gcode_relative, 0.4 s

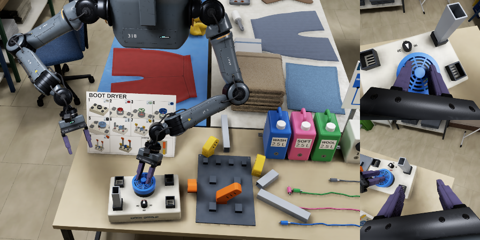R 470 -245 1157, 53 31 -79, 50 -87 0, 70. L 474 -5 986, 57 -25 -78, -40 -92 0, 36. Base. Camera 1560 209 2383, -72 -4 -69, -6 100 0

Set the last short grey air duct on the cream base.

T1 G91 G1 X0.0 Y0.0 Z-1.0
T2 G91 G1 X0.3 Y1.3 Z31.3 A0.0 B0.0 C0.5 S36.3
